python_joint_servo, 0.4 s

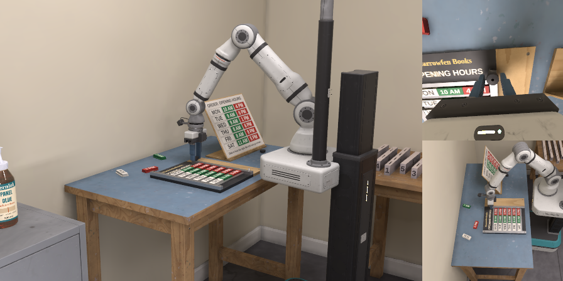R joints -22 37 113 1 29 -167, 511 185 44, 0 1 -100, 14 -99 -1, 35. Torso joints 545. Base. Camera -1015 1860 669, 63 -74 -24, -76 -65 0
arm.servo_j([-0.386, 0.648, 1.980, 0.016, 0.511, -2.909])
arm.gripper.move(0.035)
torso.move(0.545)
base.move(0.000, 0.000, 0.000)

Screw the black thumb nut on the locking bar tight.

arm.servo_j([-0.386, 0.649, 1.979, 0.016, 0.511, -2.905])
arm.gripper.move(0.000)
